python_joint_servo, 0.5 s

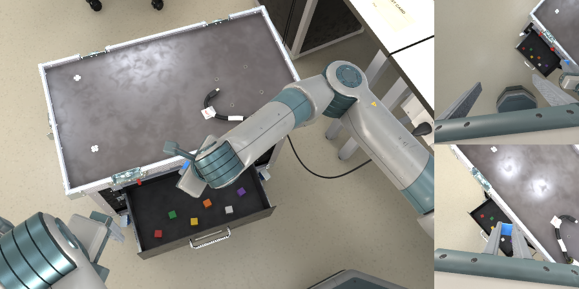R joints 92 40 -80 102 69 -101 67, 695 -264 559, 35 -20 -91, -18 -97 14, 24. L joints 117 -4 -85 25 100 -115 33, 722 40 799, 0 0 -100, 0 -100 0, 128. Torso joints 392. Camera 539 32 1485, 11 -38 -92, -94 -33 2
right.servo_j([1.606, 0.696, -1.389, 1.780, 1.211, -1.761, 1.169])
right.gripper.move(0.024)
left.servo_j([2.047, -0.071, -1.492, 0.440, 1.749, -2.014, 0.571])
left.gripper.move(0.128)
torso.move(0.392)

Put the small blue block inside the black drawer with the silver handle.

right.servo_j([1.437, 0.558, -1.503, 1.757, 1.014, -1.721, 1.468])
right.gripper.move(0.000)
left.servo_j([2.050, -0.076, -1.493, 0.430, 1.747, -2.016, 0.566])
torso.move(0.391)
